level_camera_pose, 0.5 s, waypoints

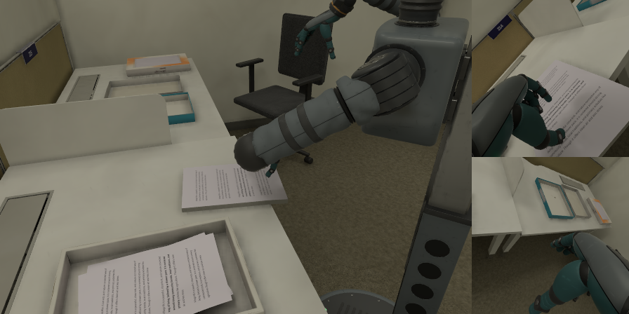R 241 291 1134, 0 100 0, -85 0 53, 96, tips 15 -12 123, 21 106 124, 4 106 125, -13 107 122, -28 104 102. L 44 557 873, -23 97 6, 94 24 -25, 34, tips 15 -13 124, 15 -81 125, 7 -44 74, -10 -40 66, -21 -39 60. Camera 1369, -2 51 86, 100 3 0
R560573534500600500415500553096t500500500i500500500m500500500r500500500l500500500 L511639468477597506594524475034t500500500i500500500m500500500r500500500l500500500

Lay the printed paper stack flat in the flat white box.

L517640472468594508592533479031t500499500i500501500m499500500
